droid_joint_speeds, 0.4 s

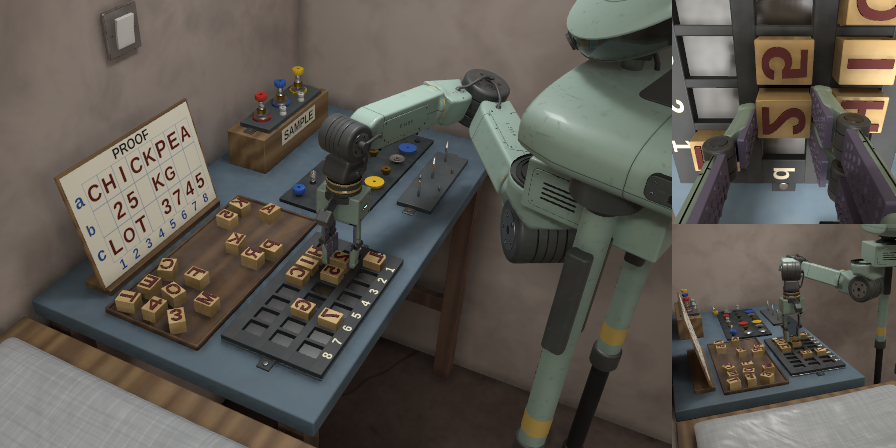R joints 45 98 -76 133 -74 95 -16, 539 130 45, 0 0 -100, 97 26 0, 35. Torso joints 574. Base. Camera -145 913 852, 54 -61 -58, -74 -68 2

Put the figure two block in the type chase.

[0.00, -0.02, -0.05, 0.01, -0.04, -0.02, 0.00, 0.58, 0.000, 0.000, 0.000, 0.000]
